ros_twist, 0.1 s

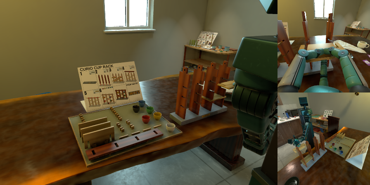R 516 -339 230, 100 4 -4, 2 -88 -47, 2, tips 0 -6 148, 6 3 148, -13 8 151. Base. Camera -318 462 605, 89 -24 -39, -25 -97 2

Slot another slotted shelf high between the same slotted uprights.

twist: {linear: {x: 0.005, y: -0.001, z: -0.006}, angular: {x: 0.05, y: 0.04, z: 0.02}}
gripper: {position: 0.025}
thumb: {thumb_x: 0.000, thumb_y: 0.000, thumb_z: 0.000}
index: {index_x: 0.000, index_y: 0.000, index_z: 0.000}
middle: {middle_x: 0.000, middle_y: 0.000, middle_z: 0.000}
cmd_vel: {linear: {x: 0.000, y: 0.000}, angular: {z: 0.00}}
